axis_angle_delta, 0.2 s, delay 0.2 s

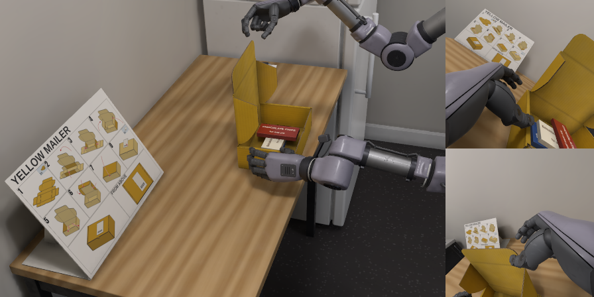R 678 -121 1161, 10 83 -54, 99 -3 13, 36, tips 15 21 124, 23 72 126, 5 72 125, -11 40 66, -27 37 60. L 565 154 941, 59 -74 -31, -80 -58 -14, 73, tips 16 -3 124, 25 -91 125, 5 -90 125, -15 -91 122, -37 -87 110. Base. Camera 200 1329 1809, 32 -76 -57, -94 -35 -7

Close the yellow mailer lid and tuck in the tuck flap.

right position: -0.1 3.3 0.8; rotation: -0.86 0.39 0.34 10.5; gripper: 3.3; thumb: 0.0 0.1 0.0; index: 0.0 -0.2 0.0; middle: 0.0 -0.2 -0.1; ring: 0.0 0.0 0.0; little: 0.0 0.0 -0.1
left position: 0.1 0.0 -0.9; rotation: 0.96 -0.28 -0.01 0.4; thumb: -0.2 -0.1 0.0; index: 0.0 0.0 0.0; middle: 0.0 0.0 0.0; ring: 0.0 0.0 0.0; little: -0.1 -0.3 -0.1
base: 0.0 0.0 0.0
